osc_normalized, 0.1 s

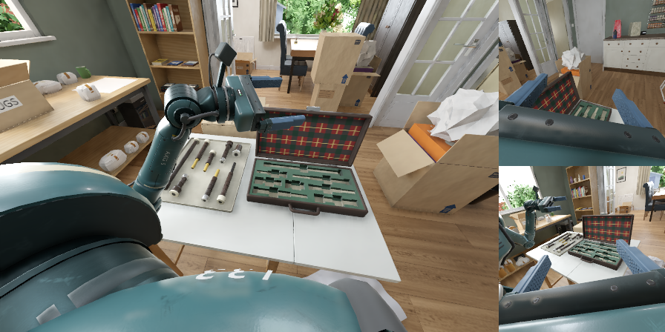R 296 -319 341, 50 86 -7, 86 -50 6, 110. L 453 155 396, 75 -65 -7, -64 -70 -32, 110. Base. Head 30 43. Camera 101 42 540, 63 37 -68, 50 -86 0

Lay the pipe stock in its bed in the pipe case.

[0.000, 0.000, 0.000, 0.000, 0.000, 0.000, -1.00, 0.016, 0.027, 0.007, 0.009, 0.013, 0.021, -1.00, 0.000, 0.000, 0.000, 0.000, 0.000]
